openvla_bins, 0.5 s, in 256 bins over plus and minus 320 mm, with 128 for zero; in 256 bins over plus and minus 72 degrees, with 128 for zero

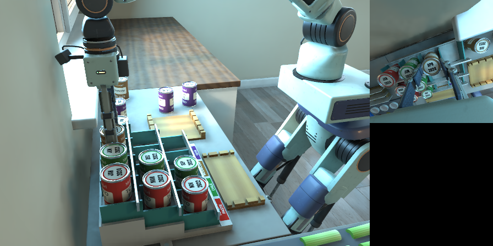R -166 14 712, 1 88 48, -15 -47 87, 53. Base. Camera 1299, 0 -88 -48

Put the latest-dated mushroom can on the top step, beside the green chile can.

128 130 129 128 128 128 74 128 128 128
